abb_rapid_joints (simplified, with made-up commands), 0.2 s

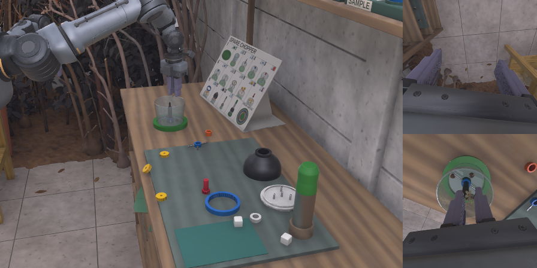R joints -45 124 19 81 -63 28 -41, 473 -571 133, -1 0 -100, -55 -84 0, 20. L joints 63 -20 -10 40 -1 -106 23, 666 -11 140, 0 0 -100, 0 100 0, 94. Torso joints 732. Base. Camera -1050 -714 716, 89 2 -45, 3 -100 0
T_ROB_R: MoveAbsJ [-44.9,123.6,18.9,81.0,-63.0,27.6,-40.6], v10, fine, tool0;
T_ROB_R: g_MoveTo 20.4;
T_ROB_L: MoveAbsJ [63.5,-20.2,-9.6,40.5,-0.8,-105.7,23.0], v10, fine, tool0;
T_ROB_L: g_MoveTo 94.0;
Set_torso [732.0];
Set_base [0.0,0.0,0.0];

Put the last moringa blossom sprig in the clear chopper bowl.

T_ROB_R: MoveAbsJ [-48.5,125.4,20.4,78.7,-60.8,28.4,-38.7], v100, fine, tool0;
T_ROB_R: g_MoveTo 19.6;
T_ROB_L: MoveAbsJ [63.5,-20.2,-9.5,40.6,-0.8,-105.8,23.0], v10, fine, tool0;
Set_base [0.0,0.1,0.0];
